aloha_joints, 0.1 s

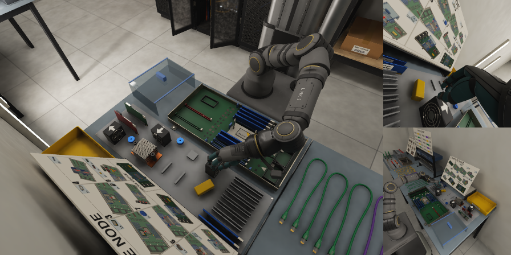R joints -69 46 -60 77 -22 58 83, 580 129 91, 25 -30 -92, 61 -69 39, 10, tips 13 28 105, 18 50 105, 3 50 105. Torso joints 368. Base. Camera 823 269 684, -42 -40 -81, -63 77 -5
[-1.207, 0.803, -1.052, 1.336, -0.380, 1.017, 1.450, 0.12, 0.013, 0.028, 0.105, 0.018, 0.050, 0.105, 0.003, 0.050, 0.105, 0.368, 0.000, 0.000, 0.000]

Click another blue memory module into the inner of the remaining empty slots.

[-1.145, 0.769, -0.967, 1.347, -0.434, 0.635, 1.286, 0.12, 0.012, 0.028, 0.105, 0.018, 0.051, 0.106, 0.003, 0.050, 0.105, 0.368, 0.000, 0.000, 0.000]
